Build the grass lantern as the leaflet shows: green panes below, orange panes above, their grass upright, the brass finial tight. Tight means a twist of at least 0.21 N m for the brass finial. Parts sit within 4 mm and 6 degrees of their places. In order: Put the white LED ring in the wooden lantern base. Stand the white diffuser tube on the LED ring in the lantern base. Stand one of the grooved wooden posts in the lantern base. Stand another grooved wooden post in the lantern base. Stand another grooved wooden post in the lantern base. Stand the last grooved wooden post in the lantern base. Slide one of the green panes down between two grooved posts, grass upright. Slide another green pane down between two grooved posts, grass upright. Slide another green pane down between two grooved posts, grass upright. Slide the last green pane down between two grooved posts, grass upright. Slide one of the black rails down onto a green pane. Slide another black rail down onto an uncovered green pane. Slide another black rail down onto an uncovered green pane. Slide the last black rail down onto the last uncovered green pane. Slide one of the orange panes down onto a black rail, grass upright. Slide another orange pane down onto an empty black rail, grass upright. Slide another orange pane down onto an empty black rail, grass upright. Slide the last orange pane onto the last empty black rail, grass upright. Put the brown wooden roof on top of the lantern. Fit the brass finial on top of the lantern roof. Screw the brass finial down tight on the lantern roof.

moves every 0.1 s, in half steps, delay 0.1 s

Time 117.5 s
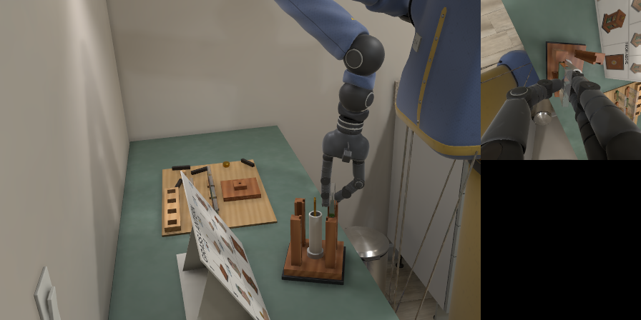C524 R550657536484599505404484521005t500491675i515519691m485519690e505513600

R503506499
R503506499
hold
hold
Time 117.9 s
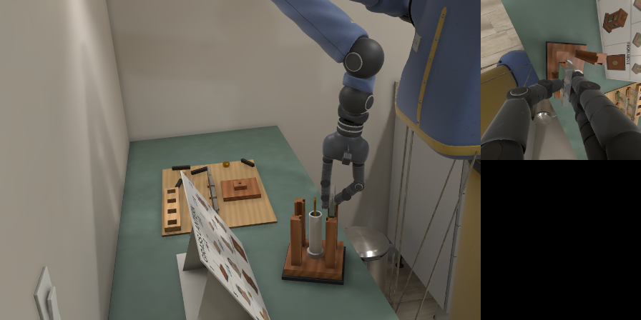C524 R550658536484599505404484521005t500491675i515519691m485519690e505514599

hold
R503516499
R503536499
R504558500499500502500
R504576500
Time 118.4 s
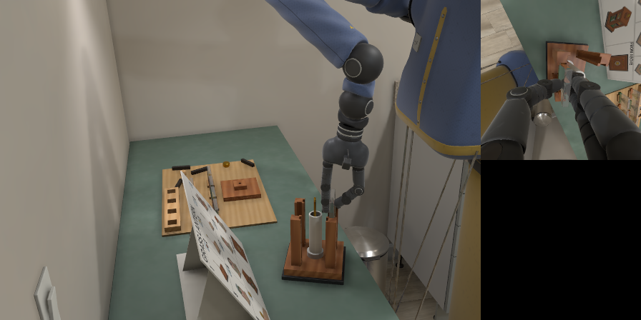C524 R550664536484599505404484521005t500491675i515519691m485519690e503521597

R504584500499500502500e490566478
R503582499e489570484
R504574500497500501500e482598505
R504564502e482600516
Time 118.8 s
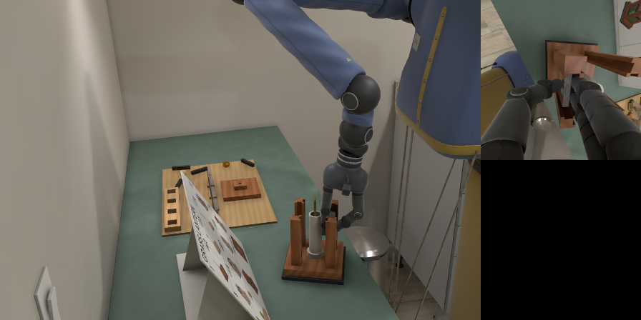C524 R550683536484599504404483521005t500492675i515520691m485519690e501539593

R503544503e488560512
R502522501499500502500e497530501
R504508500e500514500
R505502498e498508504
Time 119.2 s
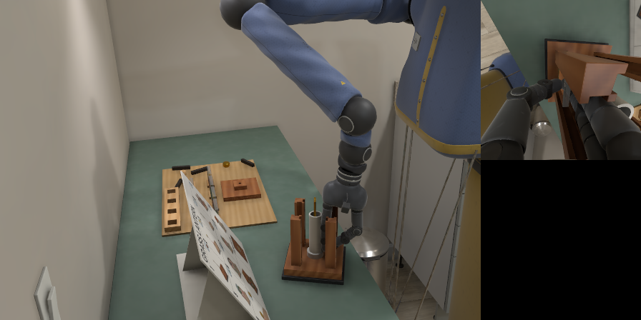C524 R550692536483598504404483522005t500492674i515520691m485520690e500548594

Re498500504
hold
hold
hold
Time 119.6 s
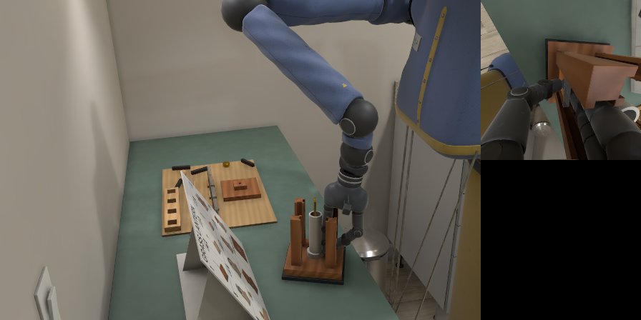C524 R550692536483598504404482522005t500492674i515520691m485520691e500547594

Rt500492500i500499500m500499500
Rt500493500i500499500m500499500
Rt500493500i500499500m500499500
Rt500493500m500500499
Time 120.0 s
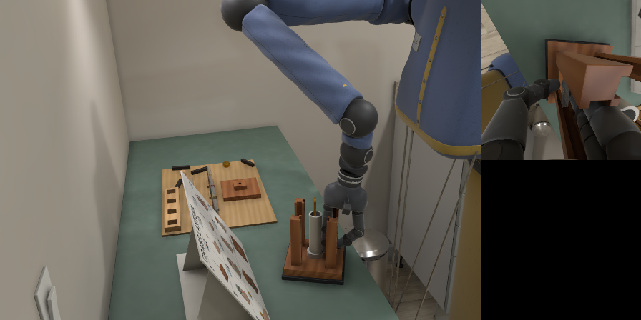C524 R550692536483598503404482522012t500486674i515520691m485520691e500547594

Rt500491501m500500499
Rt500493501
Rt500497500m500500501
Rt500500499i500500499m500500501
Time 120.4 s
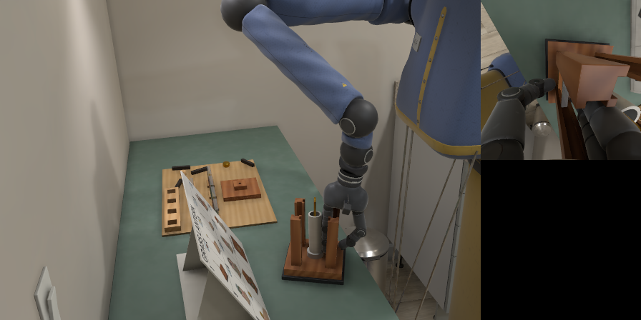C524 R550692536483598503404482522020t500478675i515520691m485521690e500547594

Rt500501499i500500499
Rt500501499i500501500
hold
hold
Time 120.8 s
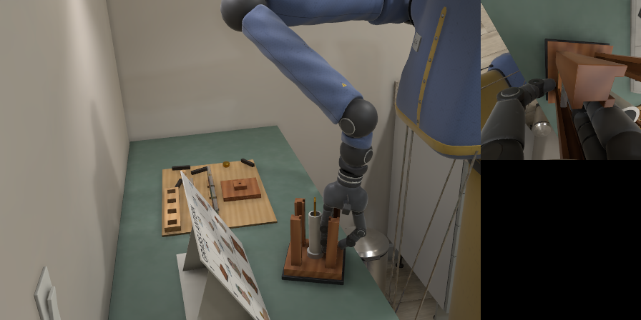C524 R550692536483598503404482521018t500479673i515521691m485520691e500547594

Ri500499500
hold
R503496499t500500501
R500492500
R500478500
R503458499
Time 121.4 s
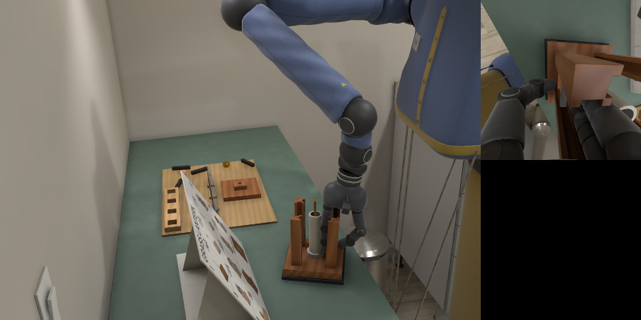C524 R549691536483598503404483521017t500479674i515520691m485518691e500546595

R503426499
R501396498
R500382500t500500499
R500380500t500502498
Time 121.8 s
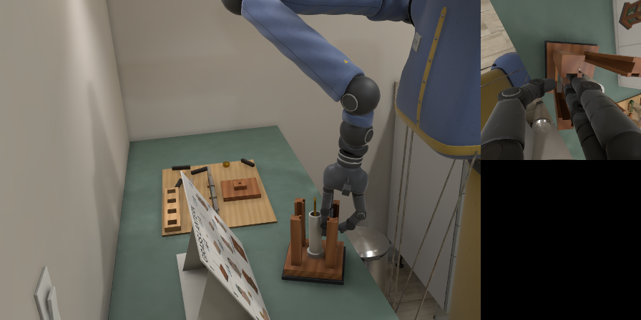C524 R550672536483598503404482521016t500479674i515520691m485516690e500529599

R498390499t500503497
R493408506t500503498e508426541
R470442524501506498500t500502498
R441472544499516497500
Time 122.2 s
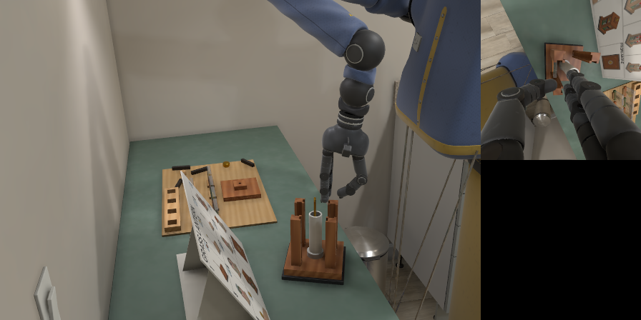C524 R547649539483598503404483523013t500483671i515520691m485516690e502513609

R425498554495532496500
R423514560493548497500t500500501
R431520557493554497500t500499502
R439520547494556495500t500498502
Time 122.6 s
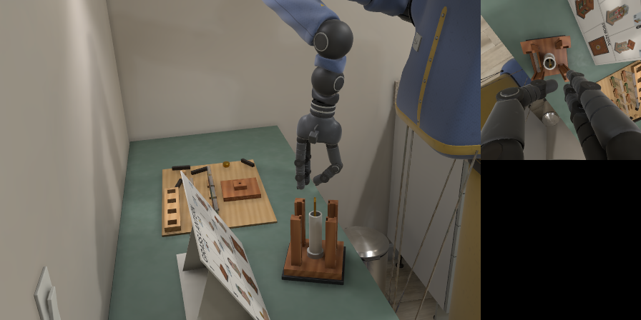C524 R530651552487599503416488554013t500483672i515520691m485516690e496518633

R441518544495558496500t500498502e489526589
R441518544495558496500t500498502e493526584
R440518546495558496500t500499501e495530585
R439520547495558496500
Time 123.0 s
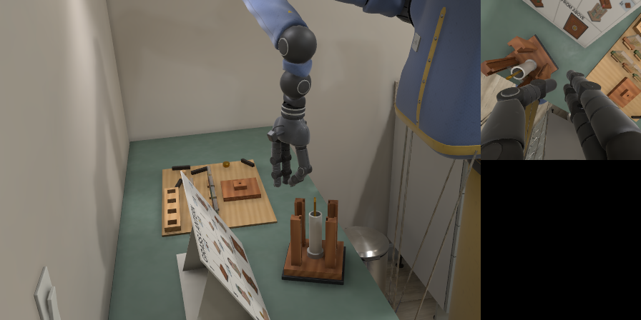C524 R518655561492600503443493582015t500480674i515520691m485516690e495524652

R439520547497556497500t500501499
R440518546497556497500t500502498
R439516543497558497500t500502498
R438518545499558497500t500502498
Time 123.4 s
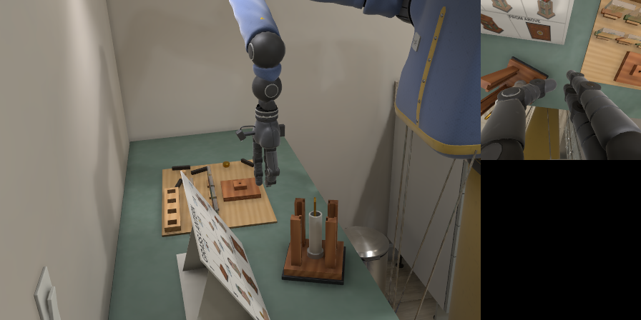C524 R504660572497600503484497599014t500482673i515520691m485516690e495531668

R440520546502558496500e506526551
R440518546502558496500e507526553
R440516546502556496500e508526552
R439518547502556496500t500499501e508526545
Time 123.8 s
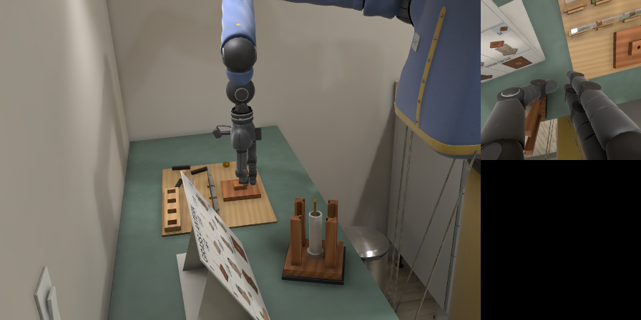C524 R488665584503600503534496594012t500483671i515520691m485516690e497537680

R440520546502558496500t500498502
R438518545503558497500
R438518545504556495500t500498502
R440518546504556495500
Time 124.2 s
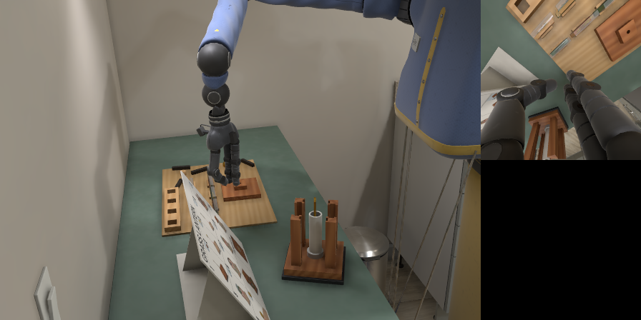C524 R474670595509600502571492570015t500481673i515520691m485516690e498543687

R439518547506558496500e502508510
R439520547508558497500t500501499e500492500
R432522551508554497500t500502498e498508495
R427528555508550497500t500502498e498528504
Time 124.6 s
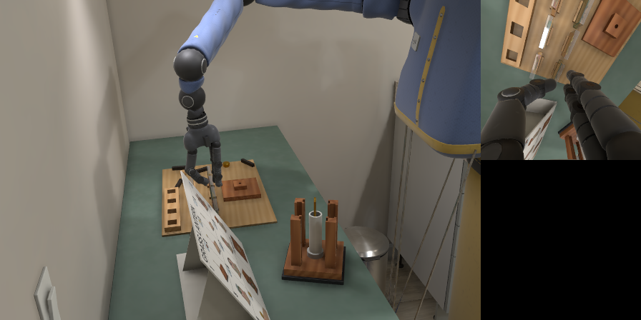C524 R462674605513599502592487536015t500481673i515520691m485516690e499544689

R430528554505536498500t500502498e497530501
R439530547502518501500
R460526530501506503500
R485518513
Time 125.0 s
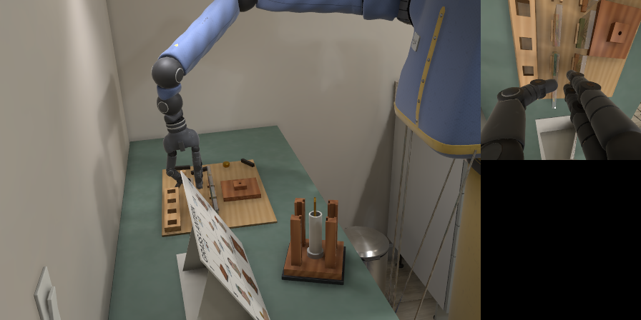C524 R446682617516599501598484514012t500483671i515520691m485516690e498550689

R497508501t500499501
Rt500498502
Rt500498502
Rt500498502
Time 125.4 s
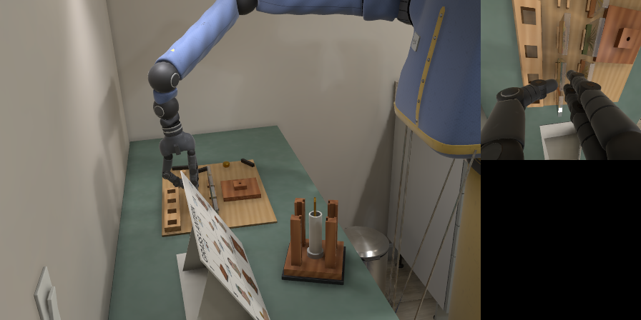C524 R445683617515599502598485514014t500482672i515520691m485516690e498551689

hold
hold
Rt500501499
R502494496
Rt500502498
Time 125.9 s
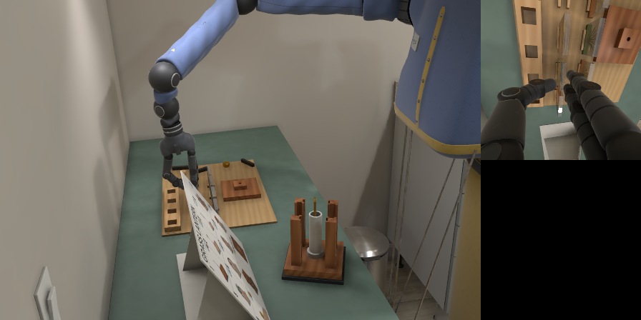C524 R445683617515599502598485514015t500481673i515520691m485516690e498550689

Rt500502498
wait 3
Rt500499501
hold
Rt500498502
hold
hold
R507506499501492498500
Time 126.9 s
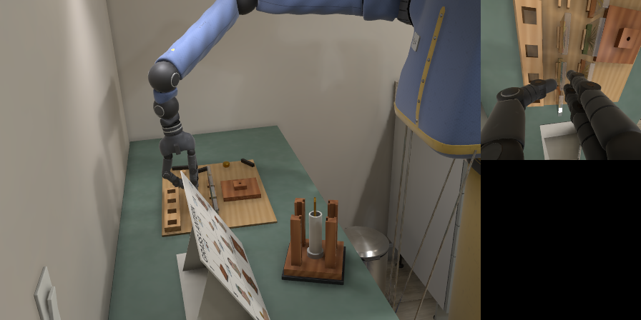C524 R445683617515599502598485514015t500481673i515520691m485516690e498550689

R510516498502486496500t500501499
R510526498502482496500
R510532498502482496500t500502498
R510540498501488498500
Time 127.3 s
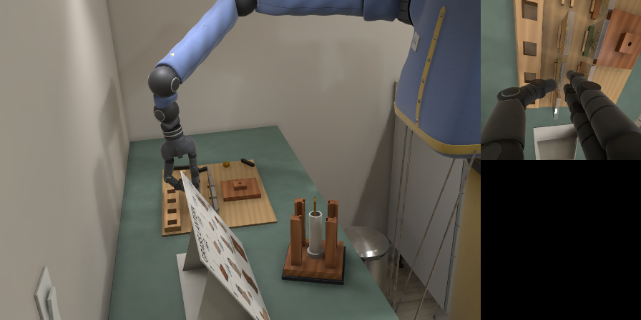C524 R447688617517598504595482525014t500482672i515520691m485516690e497553684

R507546499
R504538500
R503520499
R503508499
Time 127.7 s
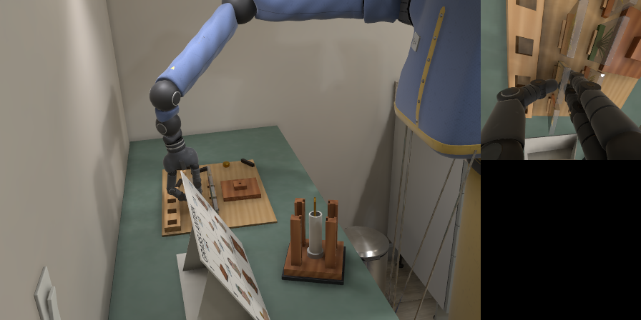C524 R447697617518598505594481528012t500483671i515520691m485517690e496558683

Rt500499501
Rt500498502
hold
Rt500506502
Rt500513496
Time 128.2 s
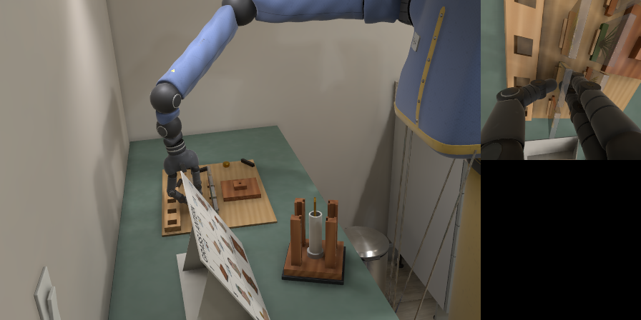C524 R447698617518598505594482528014t500481673i515520691m485517690e496558683

Rt500513495
Rt500513495
Rt500512495m500501500
Rt500511496i500498500
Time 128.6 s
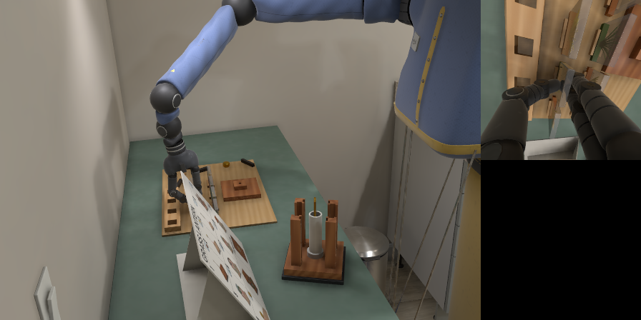C524 R447698617517598505594482528008t500489672i515521691m485519691e496558683

Rm500498499
Ri500495499
hold
hold
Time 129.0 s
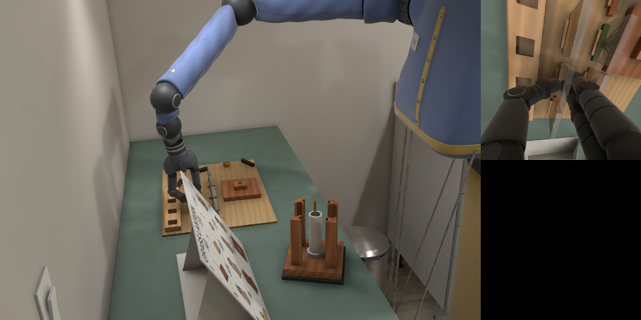C524 R447698617517598505594482528008t500489673i515521691m485518691e496558683

hold
R503478499
R503458497
R507432494e501460503
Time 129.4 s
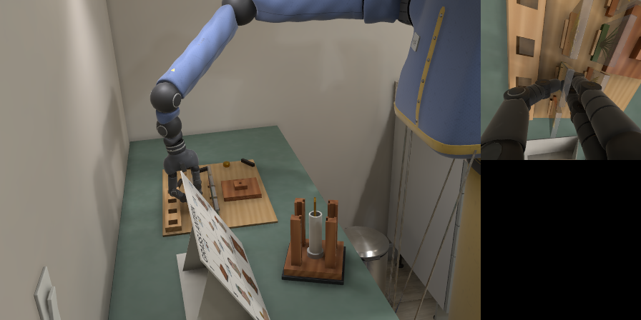C524 R447695617517598505594482528007t500490673i515521691m485518691e497556684

R515416485e503450503
R538416460500494500500e502452496
R562430434500488500500
R577442416499478502500
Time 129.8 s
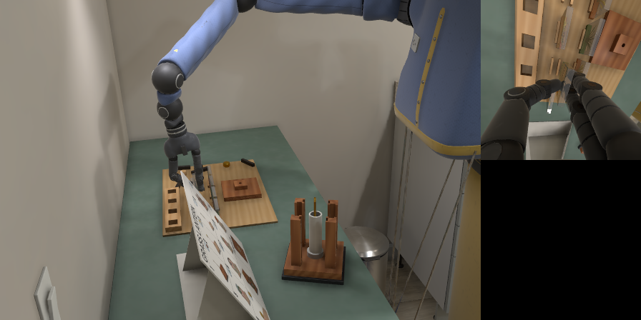C524 R453679611516599505593483531007t500490673i515522691m485518690e497544685

R586456411497470501500
R586458411498466499500
R585460413498464499500
R586460411497464501500e490474439
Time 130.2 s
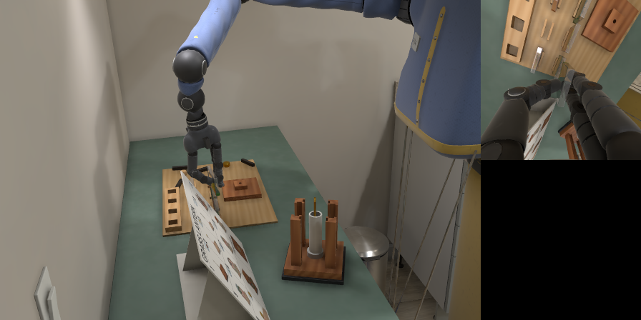C524 R471669592513599508584485552007t500490673i515522691m485518690e496538676

R586460409499466502500e493446422
R586460409500466500500e497432409
R587460412500464500500e500448412
R585460413500464500500e500466417
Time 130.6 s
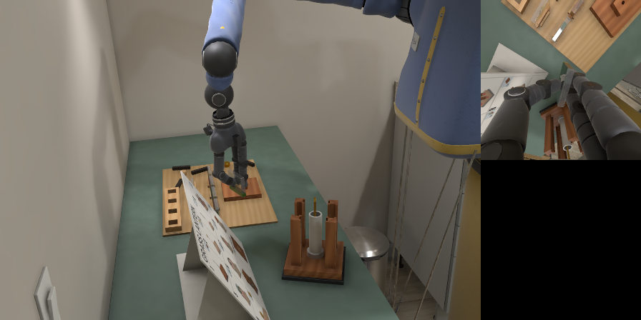C524 R490661572509599510567486573007t500490673i515522691m485518690e495525657

R585460413501464498500e501474415
R585460413501464498500e505472410
R587462412501466498500e509472406
R586464409500466500500e513474401
